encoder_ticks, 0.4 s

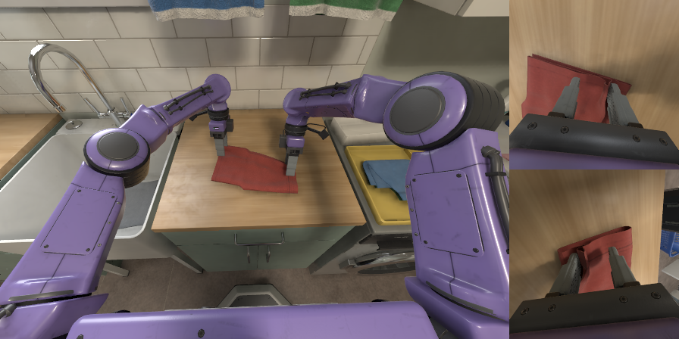R joints 126 2 19 73 21 -94 -39, 512 -136 72, -42 6 -91, -90 9 42, 45. L joints 100 4 62 38 -19 -115 -28, 615 102 73, -22 3 -97, 97 -10 -22, 45. Torso joints 707. Base. Head -2 52. Camera 125 -3 566, 62 -2 -79, -3 -100 0
3486,2070,2266,2879,2284,973,1606,45,3189,2089,2748,2481,1835,742,1726,45,707,0,0,2048,2026,2639

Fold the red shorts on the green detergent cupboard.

3486,2069,2265,2872,2274,984,1596,45,3188,2084,2747,2472,1820,760,1714,45,707,0,0,2048,2025,2639
